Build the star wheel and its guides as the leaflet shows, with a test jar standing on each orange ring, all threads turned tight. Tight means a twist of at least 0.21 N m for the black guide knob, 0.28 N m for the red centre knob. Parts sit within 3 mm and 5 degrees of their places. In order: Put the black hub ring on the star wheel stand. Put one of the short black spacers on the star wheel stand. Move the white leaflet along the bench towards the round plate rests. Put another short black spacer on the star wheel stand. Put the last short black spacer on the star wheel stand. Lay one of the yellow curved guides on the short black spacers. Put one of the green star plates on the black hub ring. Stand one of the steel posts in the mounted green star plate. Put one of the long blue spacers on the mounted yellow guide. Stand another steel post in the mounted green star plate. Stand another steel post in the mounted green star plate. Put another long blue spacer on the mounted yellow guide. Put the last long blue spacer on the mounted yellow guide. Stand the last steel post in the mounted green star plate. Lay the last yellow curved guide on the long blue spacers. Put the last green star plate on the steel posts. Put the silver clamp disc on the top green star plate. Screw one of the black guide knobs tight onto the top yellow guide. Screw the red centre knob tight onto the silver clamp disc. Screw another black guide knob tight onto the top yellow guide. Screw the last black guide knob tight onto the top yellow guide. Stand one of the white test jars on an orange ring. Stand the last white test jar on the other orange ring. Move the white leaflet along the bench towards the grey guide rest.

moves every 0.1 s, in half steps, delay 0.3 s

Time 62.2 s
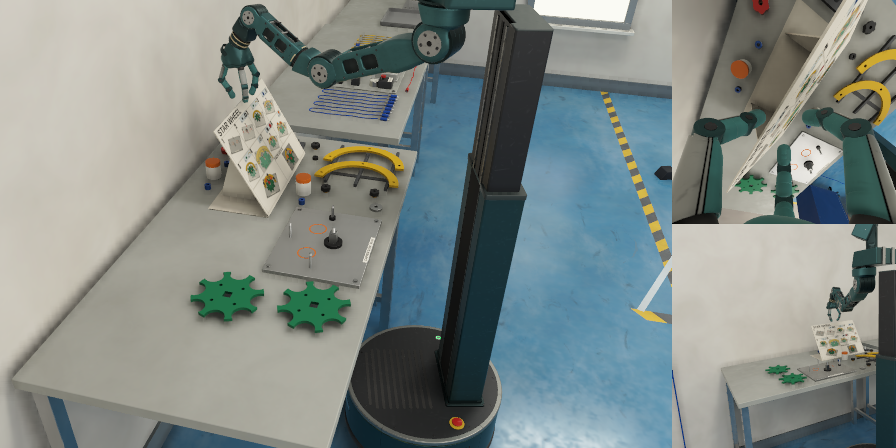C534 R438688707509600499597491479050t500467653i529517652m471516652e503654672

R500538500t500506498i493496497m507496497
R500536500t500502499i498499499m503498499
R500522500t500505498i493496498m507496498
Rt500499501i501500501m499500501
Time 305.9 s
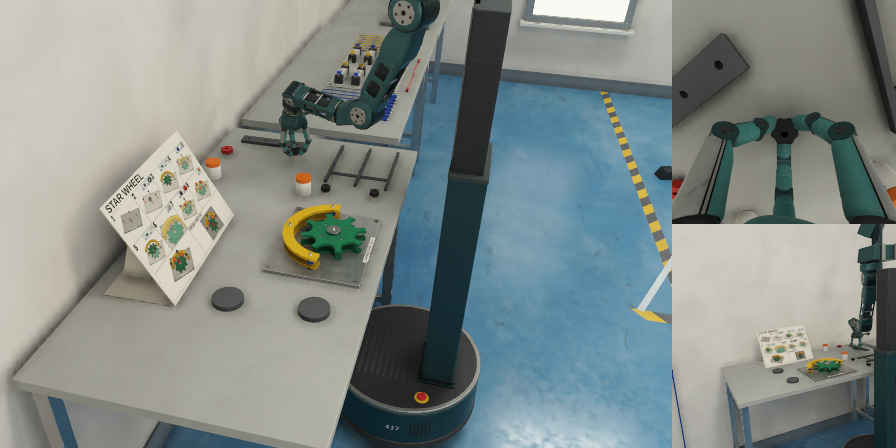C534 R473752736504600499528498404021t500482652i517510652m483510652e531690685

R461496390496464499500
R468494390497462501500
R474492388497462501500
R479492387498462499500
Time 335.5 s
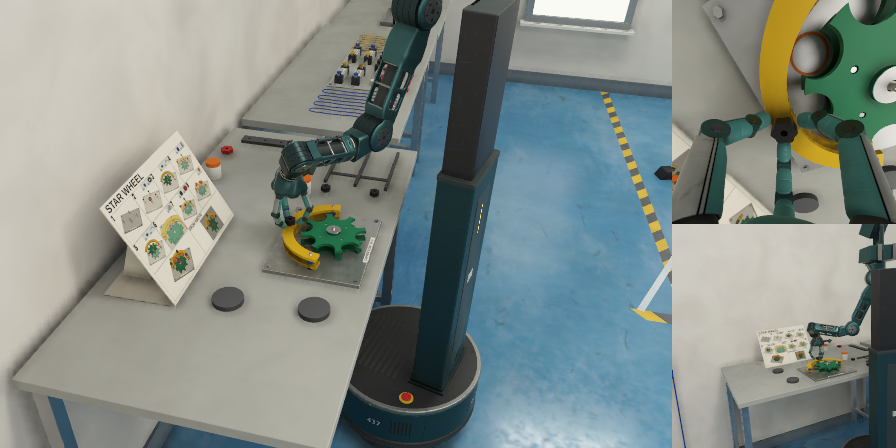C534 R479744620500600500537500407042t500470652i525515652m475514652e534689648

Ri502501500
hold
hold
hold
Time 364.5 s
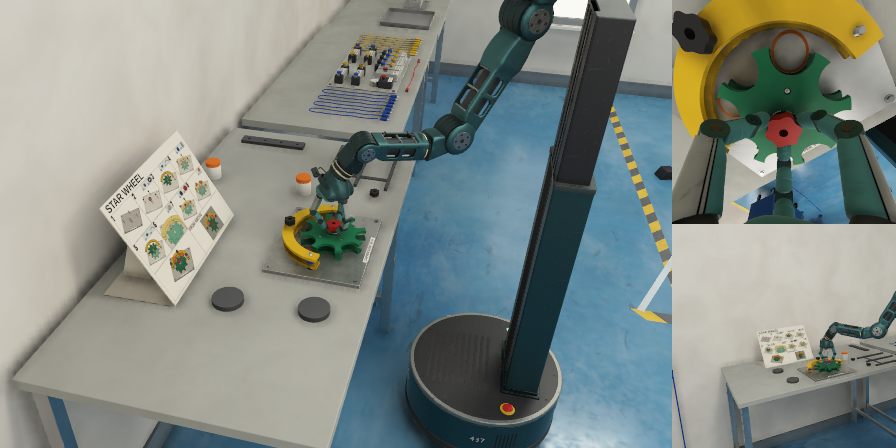C534 R510742613500600500600500507036t500473652i523513652m478513653e588686640

R500500500500580500500
R500498500502550501500m517490491
R500498500502520501500
Rt500515494i482489490m520488489
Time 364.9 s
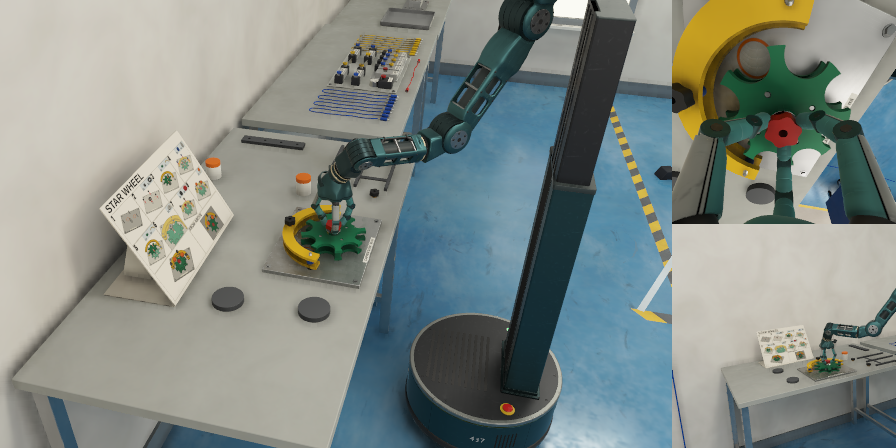C534 R510742613500600500587500450033t500474651i521512652m479512652e584681635

Rt500517493i479488489m522487488
Rt500519492i477486487m524486486
hold
hold
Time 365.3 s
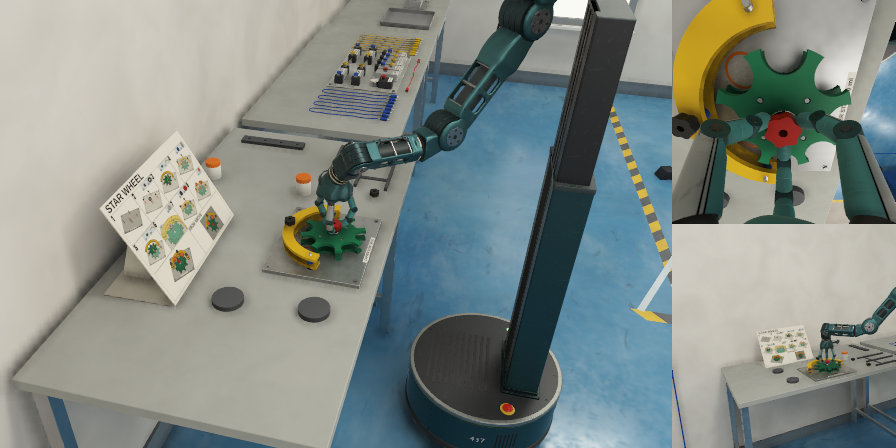C534 R510742613500600500573500432033t500474651i521512652m479512652e581679632

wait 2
R500498500498546499500
R500498500498588499500
R499498502500592500500
R500498500502576501500
R500498500500566500500
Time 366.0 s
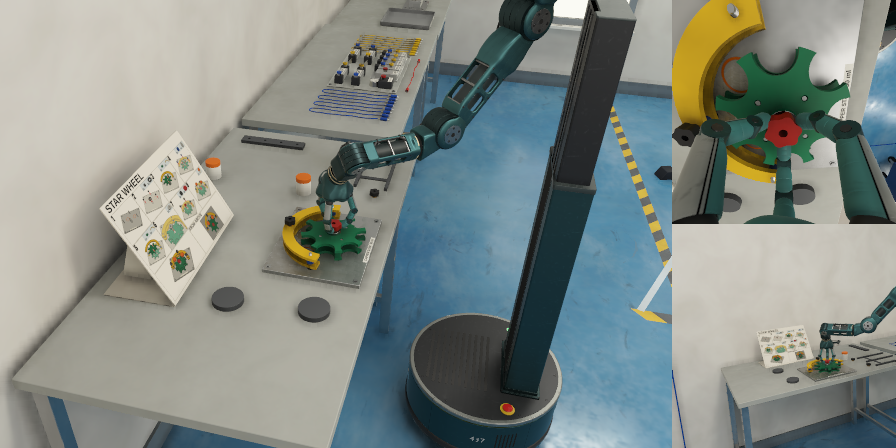C534 R510742613500600499558499418033t500474651i521512652m479512652e579677631

R500496500500552500500
R502496501500530500500
hold
hold
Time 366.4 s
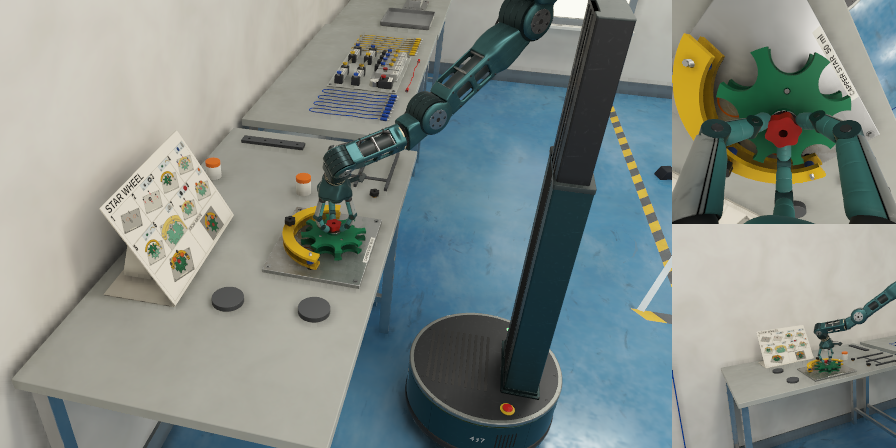C534 R509742613500600500508500400033t500474651i521512652m479512652e567664625

hold
hold
Rt500511496i487492494m514491493
R502498501500500500500t500501500i499499500m501499500
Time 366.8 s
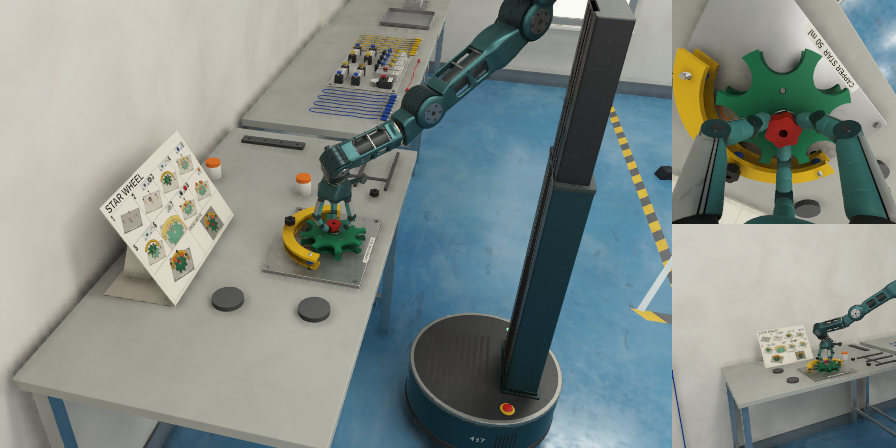C534 R509742613500600500501500400033t500474652i521512652m479512652e564659624

R502498501500498500500t500499500i501500500m499500500
R502498501500494500500t500499500i501501500m499501500
R500500500500474500500t500498499i501501499m499501499
R500500500500450500500t500498499i502501499m499501499
R502500501500432500500t500495500i505503500m495503500
R502500501500420500500t500496501
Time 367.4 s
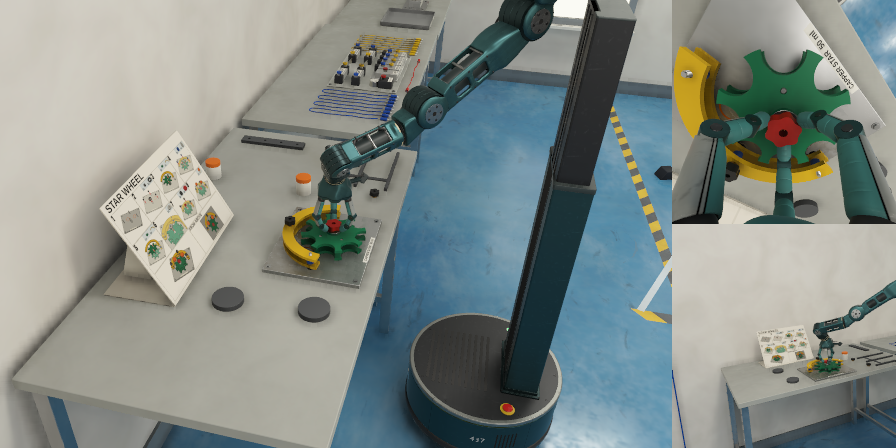C534 R509742613500600500504500400037t500472652i523513652m477513653e565660624

R502500501500410500500m496502501
R500500500500404500500
R500500500500402500500
R499500502500402500500
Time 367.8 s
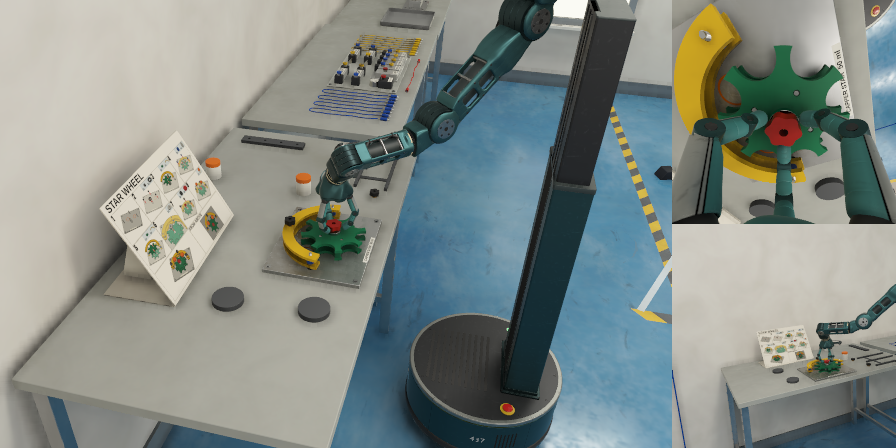C534 R509742613500600500547500412046t500468652i527516652m474515652e575673628

R501500503499404502500
R501500503499404502500
R501500503500412500500
R499500502500446500500
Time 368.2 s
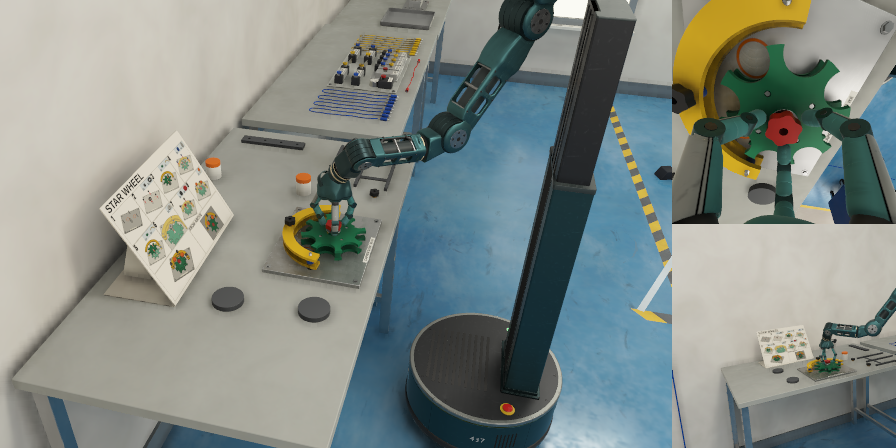C534 R509742613501600500593500463048t500467652i528516652m472516653e585682636

R500500500500480500500
hold
R500500500
hold
